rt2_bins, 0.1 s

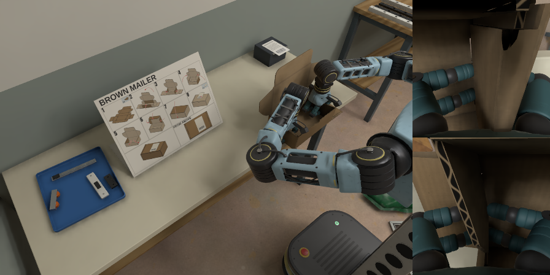R 436 -107 808, 0 -12 -99, -4 99 -12, 5, tips 18 -8 105, 19 13 104, -19 13 104, -19 -6 102. L 427 116 796, 0 16 -99, -1 99 16, 4, tips 19 6 108, 19 -14 107, -19 -13 107, -19 7 108. Base. Camera -35 802 1720, 53 -38 -75, -60 -80 -2

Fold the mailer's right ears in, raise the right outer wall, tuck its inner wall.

0 127 128 141 133 128 127 255 128 128 129 128 130 129 128 129 130 128 127 130 128 128 128 128 128 128 255 128 128 128 128 128 128 128 128 128 128 128 128 128 128 128
